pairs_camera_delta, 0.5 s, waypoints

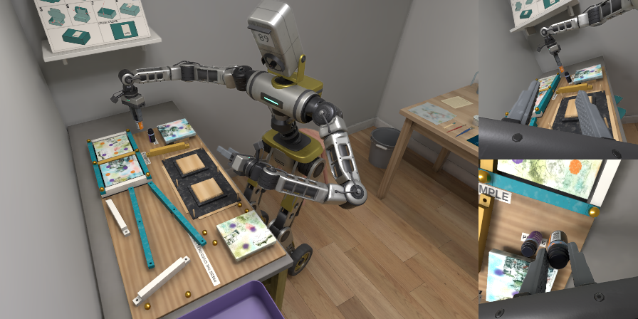R -497 -203 1527, 4 79 61, -85 -30 44, 27. L -49 -33 1132, -69 -45 56, 60 8 80, 50. Base. Camera 944, -1 -77 -63

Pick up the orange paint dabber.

R: position x=+135 y=+29 z=-101 rotation rx=-18.1 ry=+25.3 rz=-8.3 grip=-27 | L: position x=+12 y=-11 z=+13 rotation rx=+3.9 ry=+2.8 rz=-3.1 | base forward=+0 left=+0 turn_left=+0.0
